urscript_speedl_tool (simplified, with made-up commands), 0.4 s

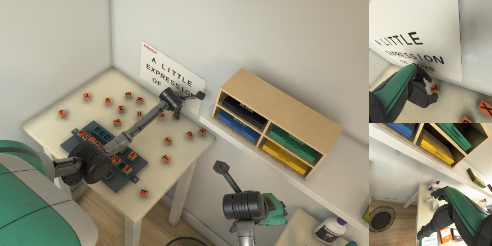R 277 787 354, 0 100 0, 88 0 47, 96, tips 15 -12 123, 21 106 124, 4 106 125, -13 107 122, -28 104 102. L 106 1019 879, 20 98 3, 15 0 -99, 19, tips 15 -23 124, 15 -71 125, 6 -43 74, -10 -40 66, -22 -40 59. Base. Camera 1060, 10 77 63, 99 -13 0

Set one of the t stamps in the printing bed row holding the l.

right: speedl(in_tool([0.000, 0.000, 0.000, 0.00, 0.00, 0.00]), a=5)
right: rq_move(0)
right: set_thumb([0.000, 0.000, 0.000])
right: set_index([0.000, 0.000, 0.000])
right: set_middle([0.000, 0.000, 0.000])
right: set_ring([0.000, 0.000, 0.000])
right: set_little([0.000, 0.000, 0.000])
left: speedl(in_tool([0.000, 0.002, 0.002, -0.01, 0.00, 0.00]), a=5)
left: rq_move(208)
left: set_thumb([0.000, -0.002, 0.002])
left: set_index([0.001, 0.007, 0.000])
left: set_middle([0.000, 0.000, 0.000])
left: set_ring([0.000, 0.000, 0.000])
left: set_little([0.000, 0.000, 0.000])
set_base([0.000, 0.000, 0.000])
